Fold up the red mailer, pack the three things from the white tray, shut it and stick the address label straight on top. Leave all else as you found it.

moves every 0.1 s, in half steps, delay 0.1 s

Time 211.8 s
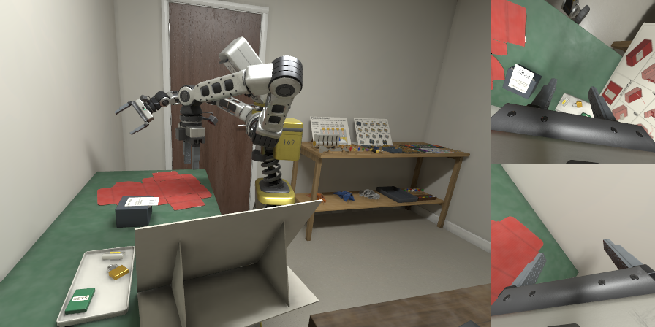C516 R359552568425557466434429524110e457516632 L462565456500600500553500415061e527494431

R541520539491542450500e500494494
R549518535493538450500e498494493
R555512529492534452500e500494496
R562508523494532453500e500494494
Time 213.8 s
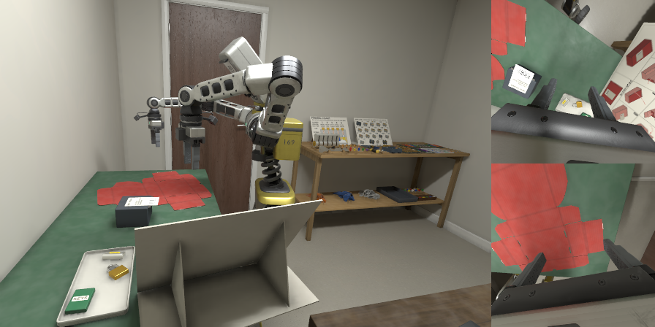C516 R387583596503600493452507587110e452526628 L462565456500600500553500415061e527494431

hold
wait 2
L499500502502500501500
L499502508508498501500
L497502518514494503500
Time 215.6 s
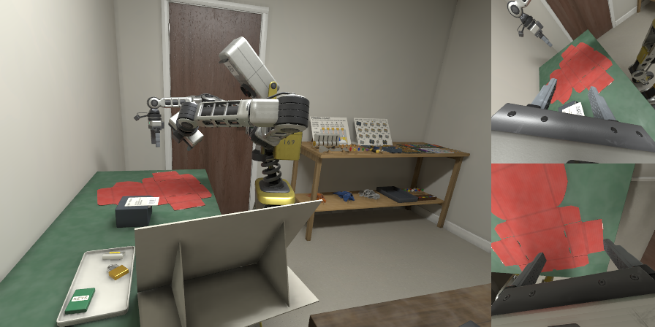C516 R387583596503600494452507587110e452526628 L446550487469547583574567489061e531516419

L437430515576468486500
L432436504577468478500
L430448497577470471500
L427466494574472464500
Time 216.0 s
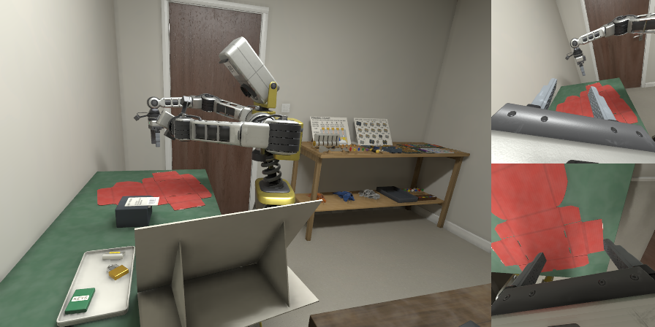C516 R387583596503600494452507587110e452526628 L432535490451501587578546543061e527530415

L425488495568478455500
Re501500498 L425508506565482447500e446558501
L430528521559488439500e440550507
L433546541554494431500e429542512
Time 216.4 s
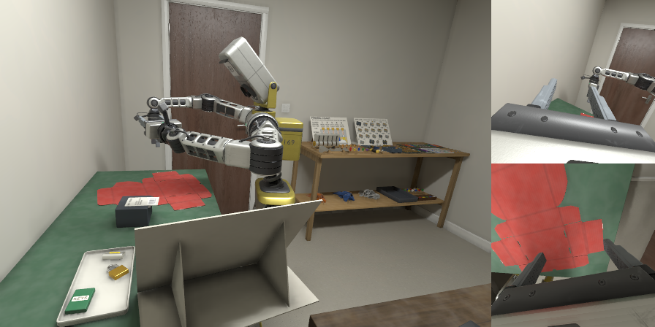C516 R387583596503600494452507587110e452526628 L416533490434481573575490566061e517543414

L445568561543500426500e425530517
L462578578531506424500e426526521
L481588595519512422500e422516526
L499594604506516421500
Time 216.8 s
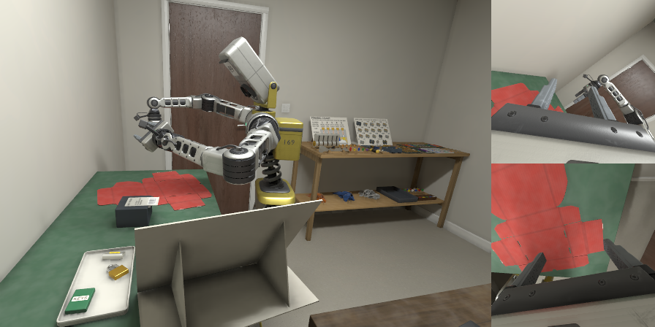C516 R387583596503600494452507587110e452526628 L406549506429501571552433553061e501551418

L518592601490518424500
L530582584476520433500e423476540
L536568558467518445500e432458539
L534554534461514455500e444456535
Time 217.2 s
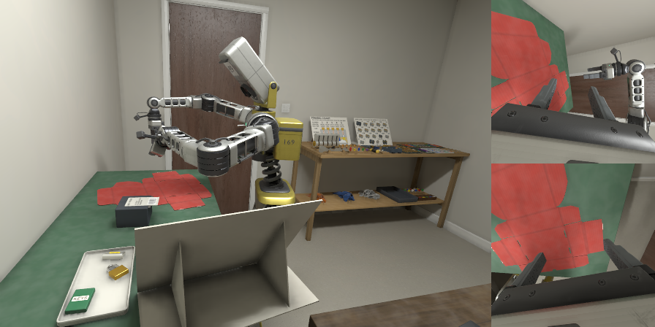C516 R387583596503600494452507587110e452526628 L410568526451542576517419556061e483549426

L533542515458512463500e450456537
L530530499456510469500e459454536
L526520486457508473500e467450532
L523512479457506477500e470450534
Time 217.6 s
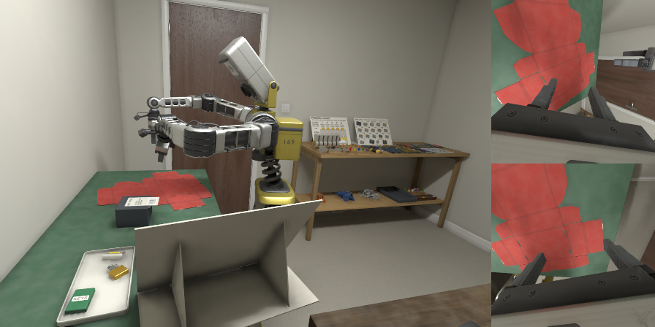C516 R387582596503600494452507587110e452526628 L417577528473575560503438578061e472540433

L522504474458506480500e475456531
L522498470462504481500e480458531
L520494469465502485500e485458529
L518490468466502487500e488462526
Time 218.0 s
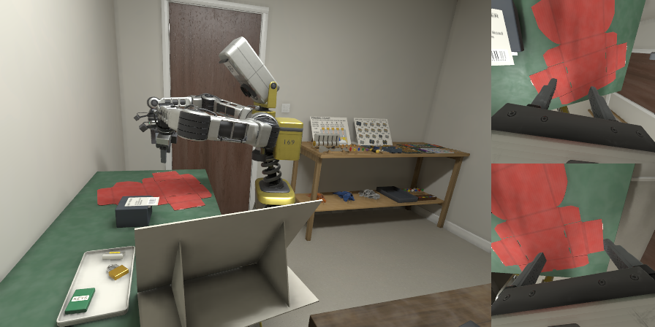C516 R387583596503600494452507587110e452526628 L422577522487593535498464593061e466529440

L517486472470502489500e492464522
L515486476476500491500e495468519
L513486477479500492500e498470516
L509488482483500494500
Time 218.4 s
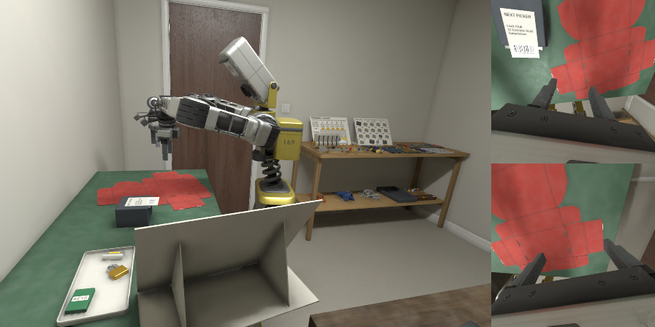C516 R387583596503600494452507587110e452526628 L426574516495599515497485599061e465521445

L505490487487500495500
L505494491493500497500
hold
hold
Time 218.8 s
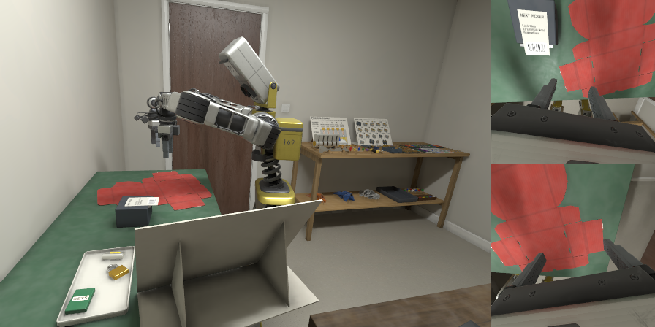C516 R387583596503600494452507587110e452526628 L427573514498600507497493600061e464518447

hold
R500502500
R500510500e501506498 L500510500e499508502
R500526500e501522498 L500526500e499524502
R500540500e500538500 L500540500e499538502
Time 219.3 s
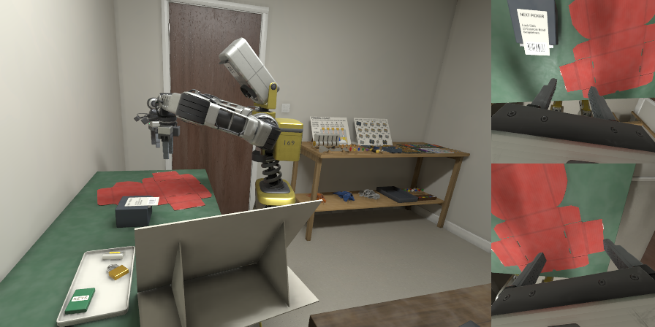C516 R387584596503600493452507587110e452526628 L427574513498600507497493600061e464519447

R500550500e500546500 L500548500e497546501
R500550500e498548499 L500550500e497546501
R500544500e500544500 L500544500e499544502
R500532500e501538498 L500532500e499538502
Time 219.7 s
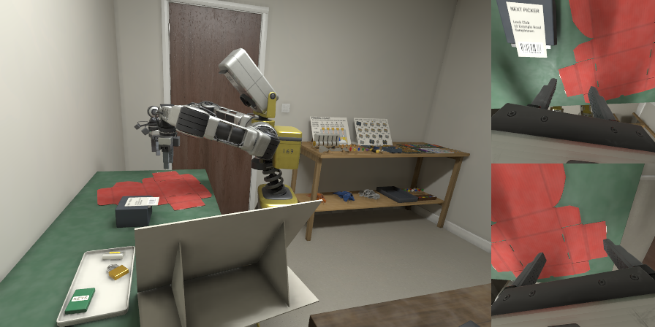C516 R387595596503600494452507587110e451536628 L427585514498600507497493600061e464528447

R500514500e501522498 L500514500e499522502
R500502500
hold
hold
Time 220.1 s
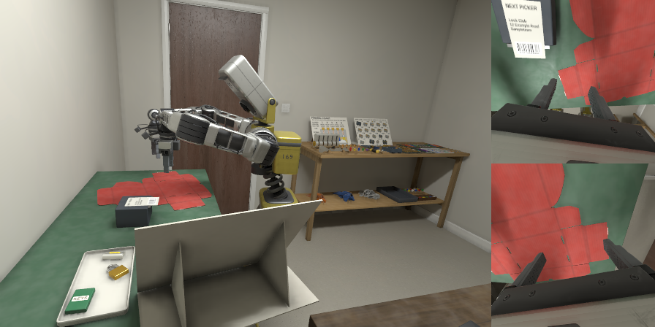C516 R387598596503600493452507587110e452541628 L427588514498600507497493600061e464533447

hold
E499500
E486501
E462502
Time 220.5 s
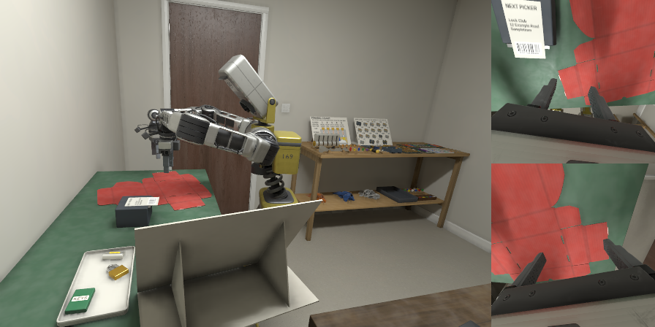C516 R387598596503600494452507587110e452541628 L427588514498600507497493600061e464533447

E440504
E434504
E451503
hold
